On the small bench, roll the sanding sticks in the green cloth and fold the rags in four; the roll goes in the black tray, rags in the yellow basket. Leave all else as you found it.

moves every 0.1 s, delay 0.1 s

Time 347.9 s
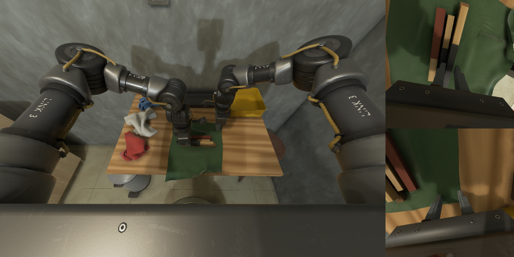C555 R535647357500600500507500600038e580546330 L496643328514599500497500400021e431550332 E500555

L503487501500500501540
L507488503500500503540
L511491505500499506540
L513495507500499508540
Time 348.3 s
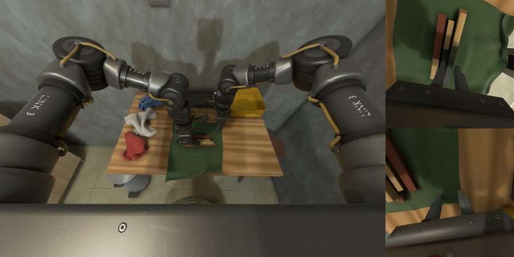C555 R535647357500600500507500600038e580546330 L498638329512599500497500400029e433546332 E500555

L514497508500499508535
L513500508500499506500
L512504507500499504500
L508510504500500502500
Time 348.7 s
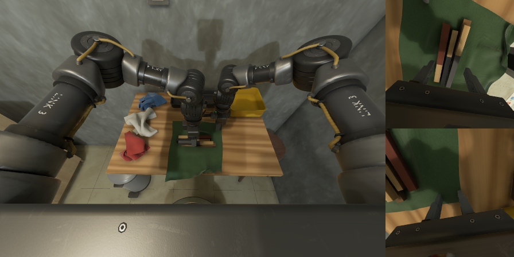C555 R535647357500600500507500600038e580546330 L503638332502600500499500400072e445544332 E500555

L504514501
L501517500
L500517500
L500514500
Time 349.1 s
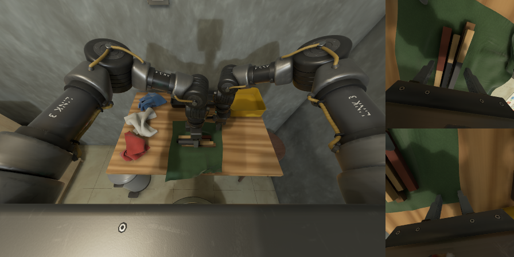C555 R535647357500600500507500600038e580546330 L505643333501600500499500400072e449548331 E500555

L500511500
L500508500
L500505500
L500502500
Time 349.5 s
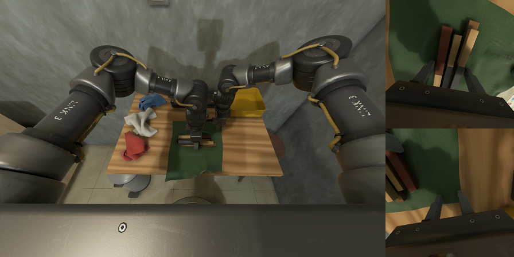C555 R535647357500600500507500600038e580546330 L505648333501600500499500400072e449551331 E500555

hold
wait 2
L500501499500500500494
L499502499501500501488
hold
